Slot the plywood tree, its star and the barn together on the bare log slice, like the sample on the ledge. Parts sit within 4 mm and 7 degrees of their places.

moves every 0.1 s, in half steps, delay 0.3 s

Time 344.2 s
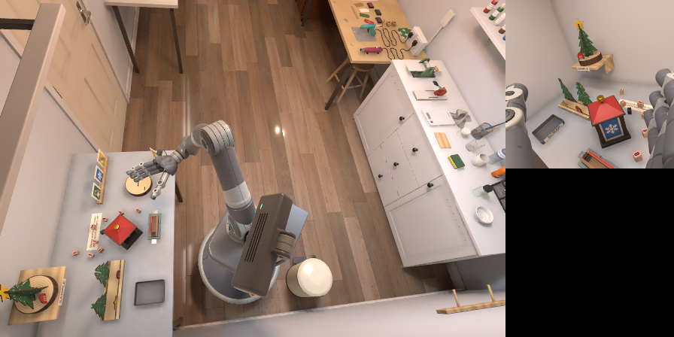C563 R414788364434507426432536564152t500408676i530590678m500590678r470590678e494699376

hold
B500500499
B501500495
B502500489
B502500483
B503500478
B504500473
B505500469
R500500503 B505500464
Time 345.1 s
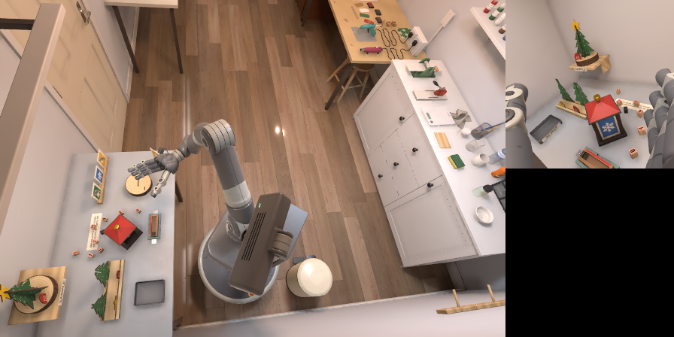C563 R415788370431507428434536566152t500408676i530590678m500590678r470590678e496699379

B506500459
B507500454
B507500450
B508500446
B509499442
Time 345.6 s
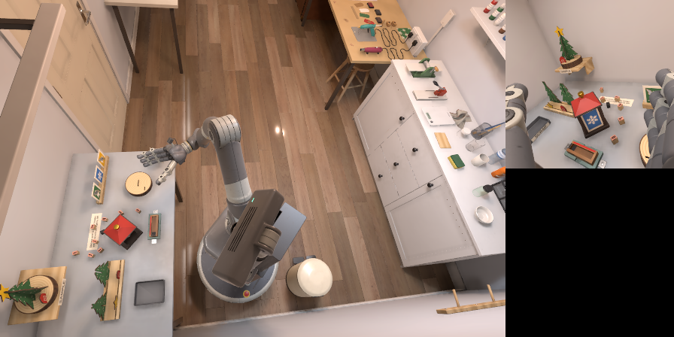C563 R421788388422507438444536575152t500408676i530590678m500590678r470590678e503699386

B509499438
B509499435
R503500500 B510499432
B511499428
B511499426
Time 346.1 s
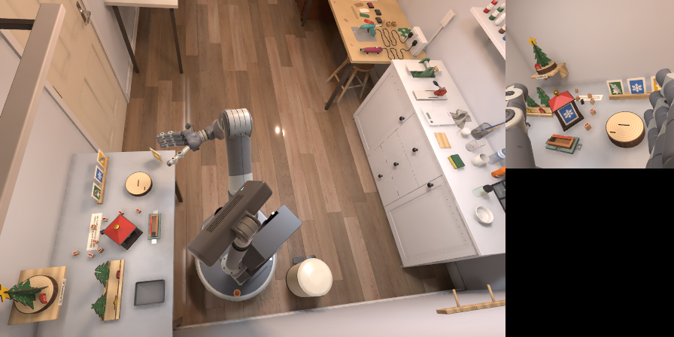C563 R434788412411507455460536584152t500408676i530590678m500590678r470590678e512699394

B511499424
B511499422
B512499420
B512499418
B512499417
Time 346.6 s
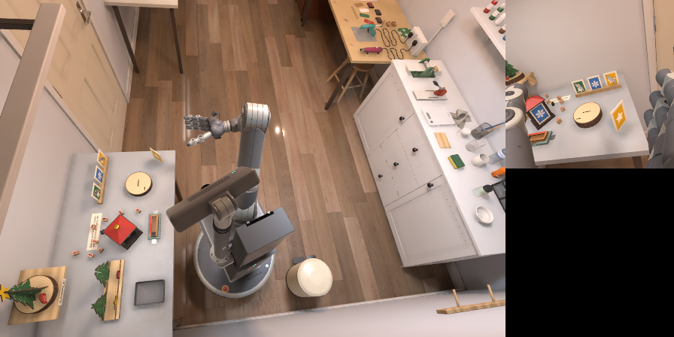C563 R462788444402507484487536592152t500408676i530590678m500590678r470590678e534699403

B512499416
B513499415
B513499415
B512499416
B512499417
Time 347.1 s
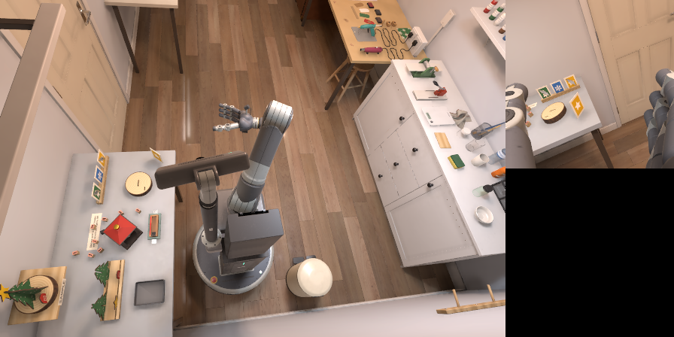C563 R501788466402507516517536592152t500408676i530590678m500590678r470590678e556699405

B512499417
B512499417
B512499419
B512499421
B511499423
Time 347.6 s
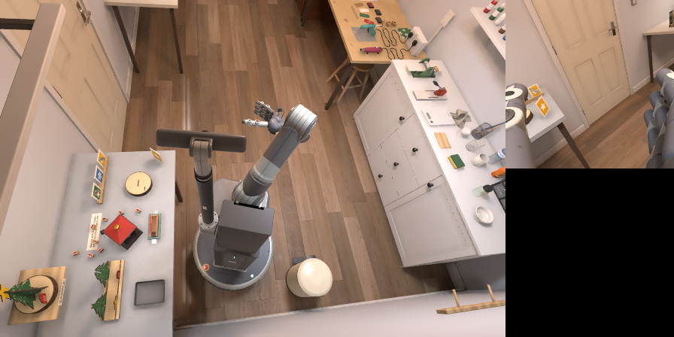C563 R544788475412507547546536581152t500408676i530590678m500590678r470590678e577699399

B510499426
B510499429
B510499432
B510499435
B509499438
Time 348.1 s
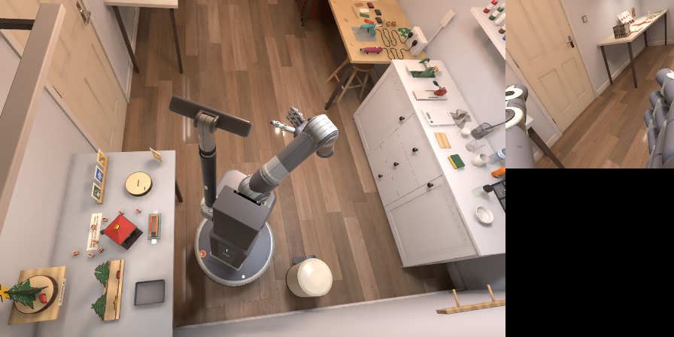C563 R585788470429507570568536564152t500408676i530590678m500590678r470590678e594699388

B509499442
B508499446
B507499450
B506499454
B506499459
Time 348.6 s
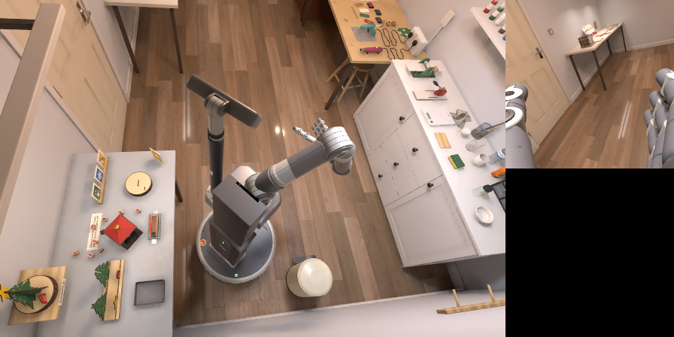C563 R614788459447507584580536548152t500408676i530590678m500590678r470590678e603699379

R499500502 B505499464
B505499469
B504499473
B503499478
B502499484
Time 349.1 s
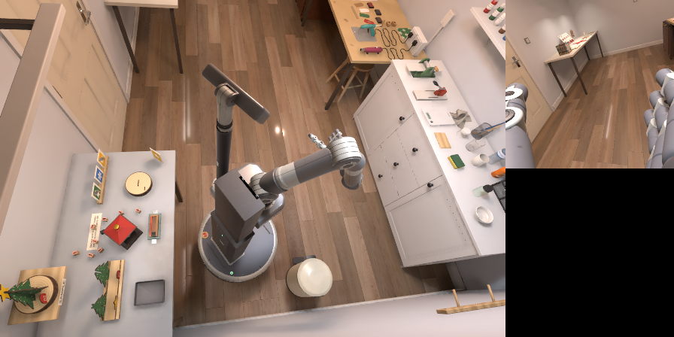C563 R634788446462507592587536533152t500408676i530590678m500590678r470590678e609699369

R499498502 B501499489
B501499494
R499500502 B501499499
B501499504
B501499510
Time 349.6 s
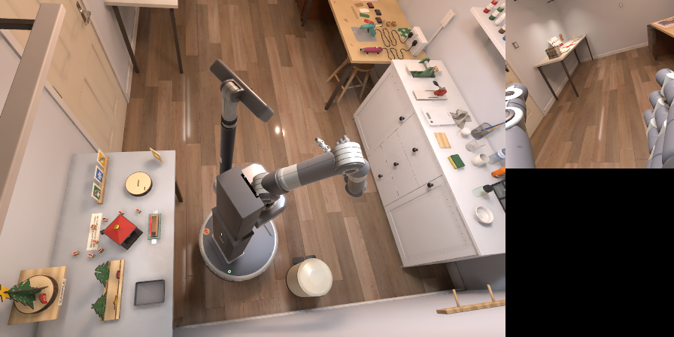C563 R642788440469507595589536527152t500408676i530590678m500590678r470590678e612699364

B503499515
B504499520
B505499526
R497500500 B506499531
B508499535
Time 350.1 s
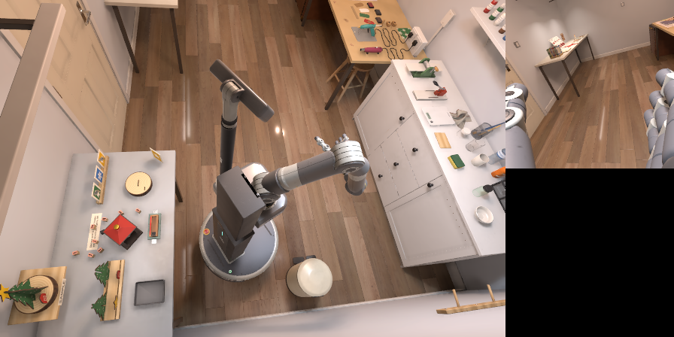C563 R640788442467507594589536529152t500408676i530590678m500590678r470590678e612699367

B509500540
R502500501 B510500545
R499500502 B510500550
B511500554
R499500502 B512500558
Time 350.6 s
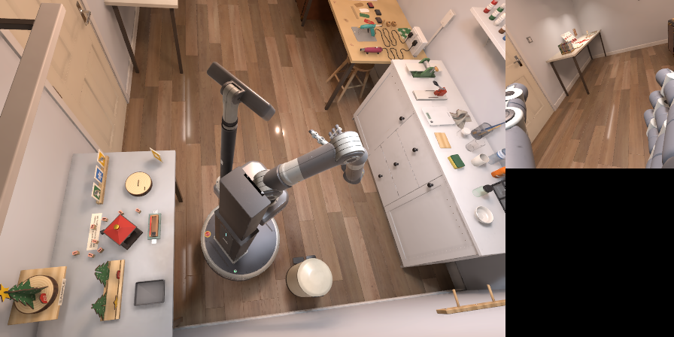C563 R632788456456507590585536539152t500408676i530590678m500590678r470590678e613699377

B513500562
B514500568
B515500571
B516500575
B516501579
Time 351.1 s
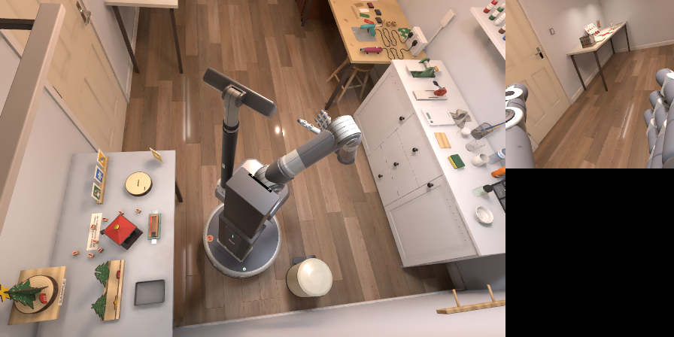C563 R613788479438507578574536556152t500408676i530590678m500590678r470590678e611699400

B517501582
R497500500 B518501583
B518501586
B518501589
B519501590
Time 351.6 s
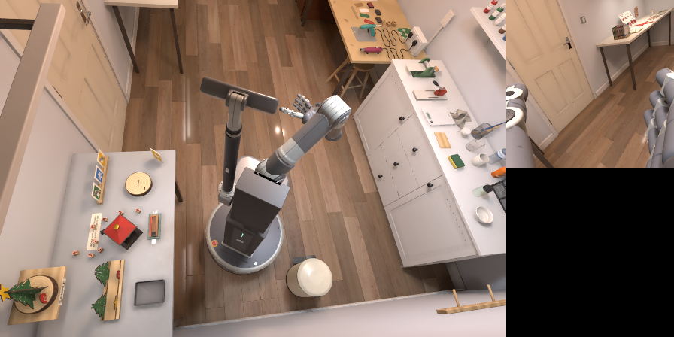C563 R587788498421507561559536573152t500408676i530590678m500590678r470590678e605699419

B519502591
R500500500 B519502593
B519502592
B520502592
B520502592
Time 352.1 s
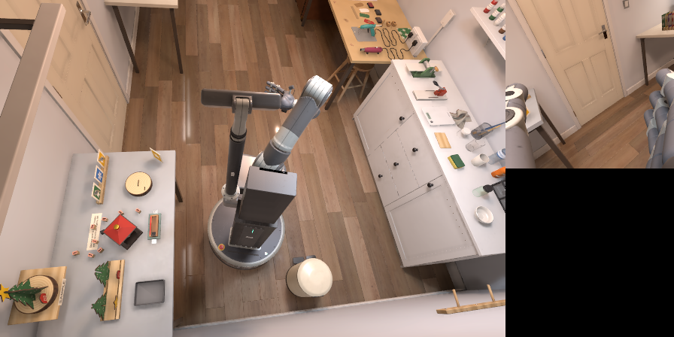C563 R543788513405507530531536588152t500408676i530590678m500590678r470590678e585699447

B519502591
B519502591
B519502589
B519502588
B519502586
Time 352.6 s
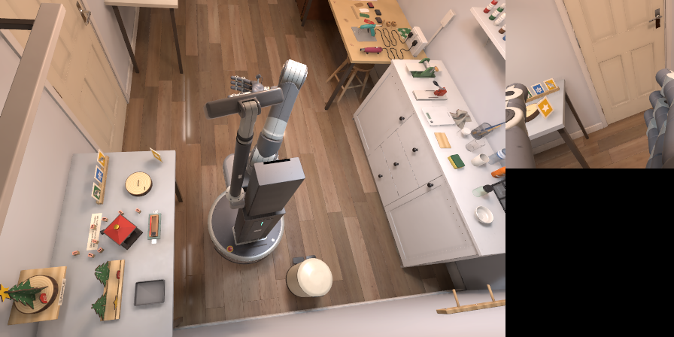C563 R498788513400507497500536593152t500408676i530590678m500590678r470590678e559699464

B518502584
B517502581
B517502578
B517502576
B516502572
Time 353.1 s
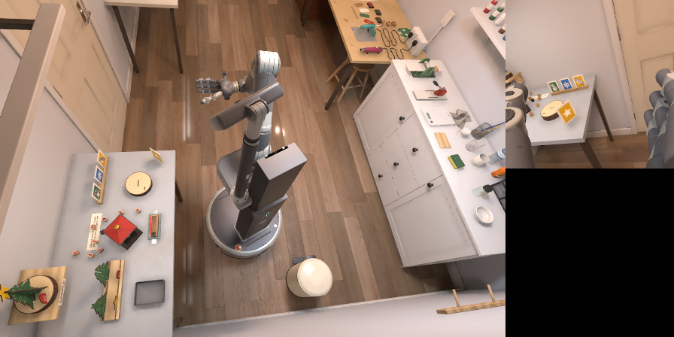C563 R458788499406507466471536589152t500408676i530590678m500590678r470590678e531699472

B515502569
B514502565
R502500501 B514502561
B513501557
B512501553
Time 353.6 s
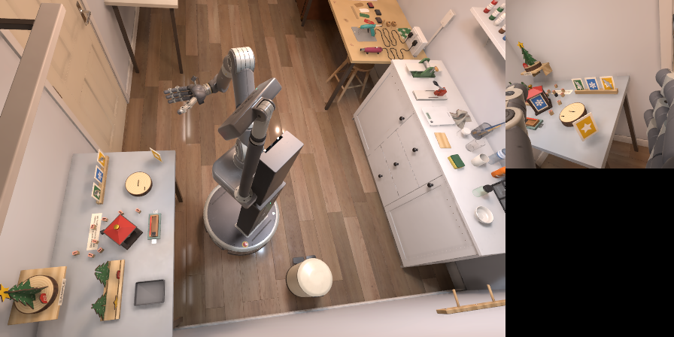C563 R427788477419507441447536577152t500408676i530590678m500590678r470590678e506699471

B511501550
B510501546
B509501542
B508501537
B507501533
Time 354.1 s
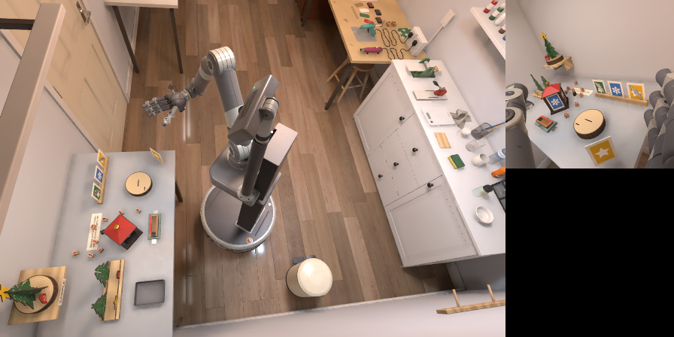C563 R409788455433507426432536564152t500408676i530590678m500590678r470590678e488699467

B506501528
R502498501 B505501523
B504501518
R500500503 B503501514
B502501509
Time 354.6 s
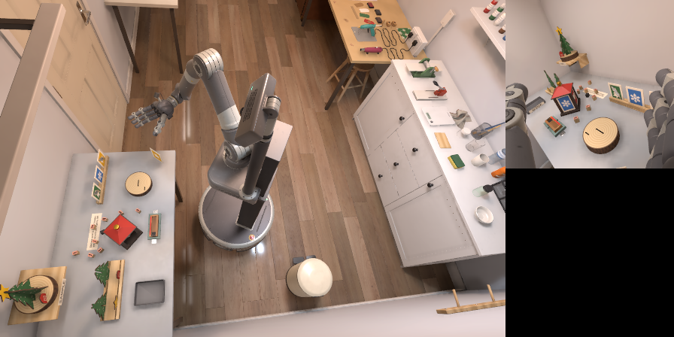C563 R401788441443507418425536556152t500408676i530590678m500590678r470590678e479699463

hold
hold
B500500500
Ri500504498r500504498
Ri500515493r500515493
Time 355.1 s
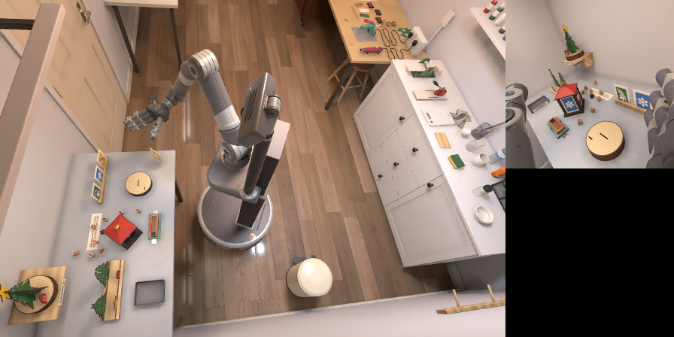C563 R398788436446507416423536552152t500408676i530590678m500590678r470590678e475699461

Ri500524487r500524487
Ri500528483r500528483
Ri500522484r500522484
hold
hold
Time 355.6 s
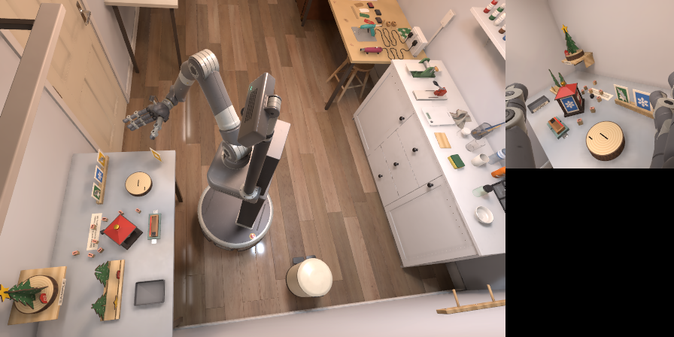C563 R398788436446507416423536552152t500408676i530607670m500590678r470607670e475699461

Ri500503497r500503497
Rt500503500i500504496m500498500r500504496
R498502489503496502500t500511500m500489500
R497504475508492506500t500512500m500488500
R494508458513486512500t500511499m500489499
R494512445518482516500t500509499m500490499
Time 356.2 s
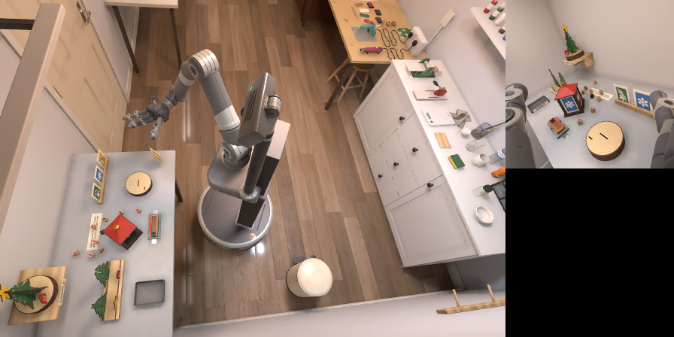C563 R398788436447507416422536552152t500409676i530620661m500589678r470620661e475699461

R493514437521480516500t500507500m500489500
R492514431522478517500t500506500m500488500
R490514430521478519500t500506500m500488500
R492514431521478519500t500507500m500488500
R492512431523478520500t500508500m500488500
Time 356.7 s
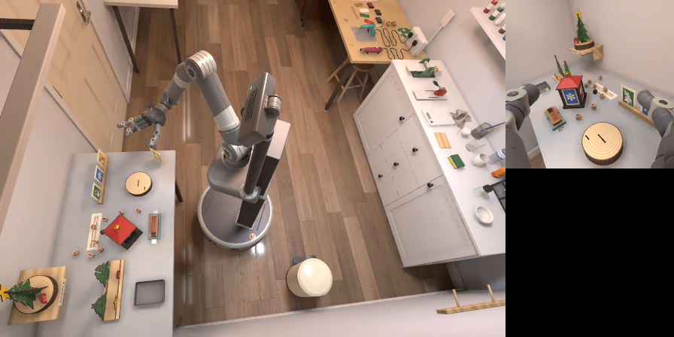C563 R397791422459514410411517543122t500424676i530620661m500570678r470620661e471699456

R493512430523478520500t500508499m500488500
R492512428522478517500t500509500m500488500
R490514430522478517500t500509500m500488500
R490514430523478520500t500509500m500488500
R493512430523478520500t500510500m500490500
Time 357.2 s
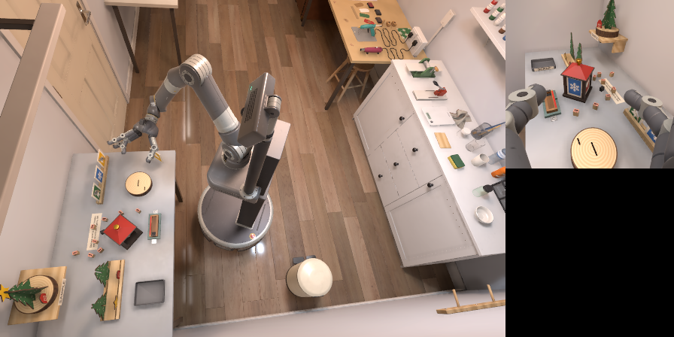C563 R395795404474525407404495526098t500433676i530620661m500554678r470620661e468697450

R493512430521478519500t500510500m500495500
R493512430523478520500t500510500m500496500
R493514430524480518500t500511500m500498500
R492512428524480518500t500512500
R492512428523478520500t500501500m500497500
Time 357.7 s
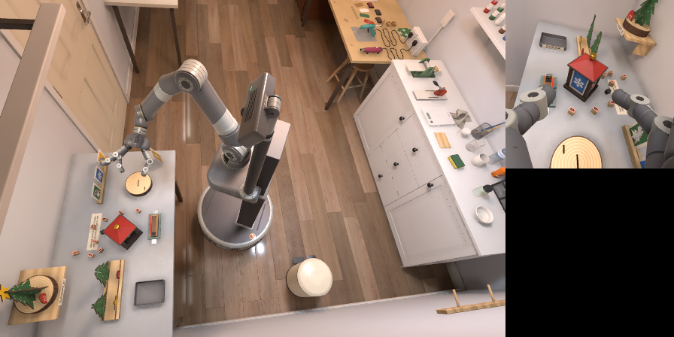C563 R393799382489543410404473498069t500446676i530620661m500539678r470620661e465695438

R493512430521478519500t500509498i500503498m500484496r500503498
R493512430521478519500t500505500i500505495m500501500r500505495
R494512428523478520500t500509499i500503497m500492498r500503497
R493512427523480520500t500502501i500503497m500508502r500503497
R494512428523480520500i500502498r500502498
